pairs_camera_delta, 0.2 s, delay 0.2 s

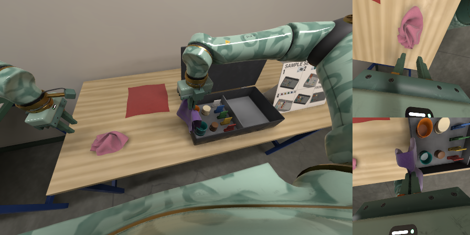R 62 -47 479, 0 57 82, 96 -24 16, 4. L -400 32 447, 0 57 82, 21 80 -56, 30. Base. Head -14 55. Camera 605, 0 -57 -82

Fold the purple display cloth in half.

R: position x=-25 y=+25 z=+22 rotation rx=+0.3 ry=+2.3 rz=+3.0 grip=-4 | L: position x=+0 y=+0 z=+0 | base forward=+0 left=+0 turn_left=+0.0
